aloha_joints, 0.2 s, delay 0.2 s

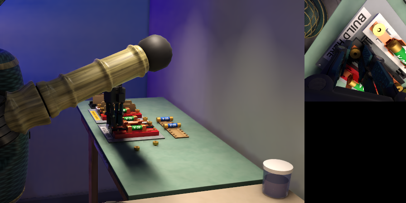R joints 111 2 73 97 -71 -73 -19, 606 250 59, 1 -1 -100, 95 31 0, 26. Torso joints 563. Base. Camera -19 -1398 621, 42 87 -26, 90 -43 3
[1.931, 0.043, 1.274, 1.701, -1.239, -1.269, -0.333, 0.23, 0.563, 0.000, 0.000, 0.000]

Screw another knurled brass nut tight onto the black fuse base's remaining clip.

[1.862, 0.063, 1.342, 1.703, -1.308, -1.334, -1.149, 0.23, 0.562, 0.000, 0.000, 0.000]
